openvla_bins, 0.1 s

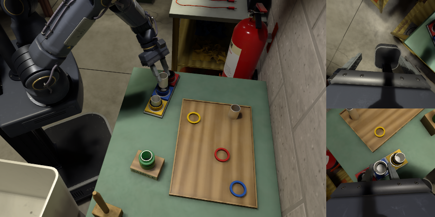R -1 -133 1032, 36 80 48, -71 56 -42, 38. L -224 -463 1128, 0 60 80, 43 72 -54, 110. Base. Camera 870, -1 -60 -80

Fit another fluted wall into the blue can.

128 129 130 128 128 128 82 128 128 128 128 128 128 255 128 128 128
